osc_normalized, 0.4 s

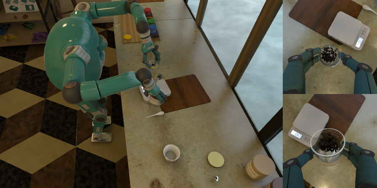R 444 -442 116, 34 20 -92, 69 -71 10, 62, tips 0 -43 145, 12 37 146, -12 36 146. L 462 -176 105, 26 -33 -91, -79 -61 -1, 44, tips 0 31 145, 12 -30 146, -12 -31 146. Base. Camera 283 -1107 983, 7 62 -78, 99 -10 1

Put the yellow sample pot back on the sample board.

[0.177, -0.045, 0.003, 0.216, -0.282, -0.266, 0.24, 0.000, 0.000, 0.000, 0.000, 0.000, 0.000, 0.000, 0.000, 0.000, -0.044, 0.607, 0.000, 0.000, 0.000, 0.000, 0.53, 0.000, 0.000, 0.000, 0.000, 0.000, 0.000, 0.000, 0.000, 0.000, 0.000, 0.000, 0.000]
